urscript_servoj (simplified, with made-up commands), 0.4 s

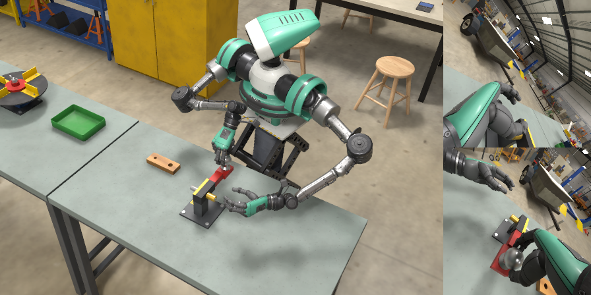R joints 66 14 -71 121 32 -105 71, 371 82 163, 0 -1 -100, 97 25 0, 43, tips 10 17 124, 24 77 126, 5 73 125, -10 42 57, -22 42 52. L joints 45 81 -69 101 -140 -30 -56, 517 259 192, 24 -97 -1, -97 -24 0, 45, tips 15 -17 124, 24 -76 125, 6 -77 125, -10 -40 66, -21 -39 60. Torso joints 307. Base. Camera 1394 1056 1482, -54 -52 -66, -71 70 2
right: servoj([1.1448, 0.2438, -1.2432, 2.1056, 0.5663, -1.8251, 1.2376])
right: rq_move(141)
right: set_thumb([0.010, 0.017, 0.124])
right: set_index([0.024, 0.077, 0.126])
right: set_middle([0.005, 0.073, 0.125])
right: set_ring([-0.010, 0.042, 0.057])
right: set_little([-0.022, 0.042, 0.052])
left: servoj([0.7872, 1.4181, -1.1986, 1.7713, -2.4501, -0.5163, -0.9840])
left: rq_move(136)
left: set_thumb([0.015, -0.017, 0.124])
left: set_index([0.024, -0.076, 0.125])
left: set_middle([0.006, -0.077, 0.125])
left: set_ring([-0.010, -0.040, 0.066])
left: set_little([-0.021, -0.039, 0.060])
set_torso([0.307])
set_base([0.000, 0.000, 0.0000])

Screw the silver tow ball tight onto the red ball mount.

right: servoj([1.2776, 0.2308, -1.2089, 2.1154, 0.6949, -1.8545, 1.2768])
right: rq_move(67)
right: set_thumb([0.015, 0.004, 0.124])
right: set_index([0.024, 0.089, 0.126])
right: set_middle([0.007, 0.090, 0.125])
right: set_ring([-0.010, 0.040, 0.062])
right: set_little([-0.021, 0.039, 0.059])
left: servoj([0.7874, 1.4201, -1.1978, 1.7740, -2.4488, -0.5155, -0.9848])
left: set_middle([0.007, -0.077, 0.125])
